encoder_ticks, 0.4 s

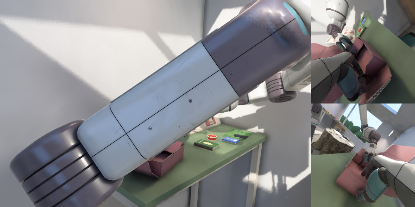R joints 55 40 -65 76 121 -64 -97, 637 -106 852, 2 38 -92, -26 90 36, 52, tips 21 23 153, 30 96 155, 6 95 155. L joints 45 46 -66 109 41 -41 -21, 600 82 838, 42 9 -90, -25 97 -2, 0, tips 24 -47 132, 28 -65 136, 9 -56 79. Torso joints 564. Base. Camera -67 669 1267, 69 -69 -21, -70 -71 3
2679,2500,1304,2913,3427,1318,950,52,21,23,153,30,96,155,6,95,155,2561,2570,1296,3290,2509,1576,1806,0,24,-47,132,28,-65,136,9,-56,79,564,0,0,2048

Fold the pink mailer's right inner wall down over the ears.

2720,2512,1248,2969,3306,1365,1059,41,22,29,153,30,91,154,6,91,154,2562,2568,1293,3286,2509,1578,1801,0,28,-67,121,33,-44,121,9,-56,78,564,0,0,2048
